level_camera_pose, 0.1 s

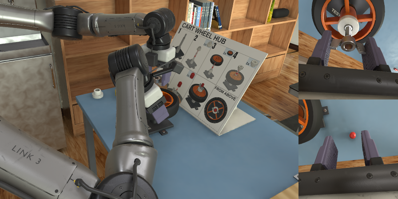R 33 396 594, 40 88 23, 50 0 -87, 44. L 37 376 754, 0 100 0, 86 0 -51, 55. Base. Camera 556, 2 52 85, 100 -4 0
R508599398540588523550500413044 L509594439500600500586500449055 B500500500

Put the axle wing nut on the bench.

R509599399 L508593439500600500585500447045
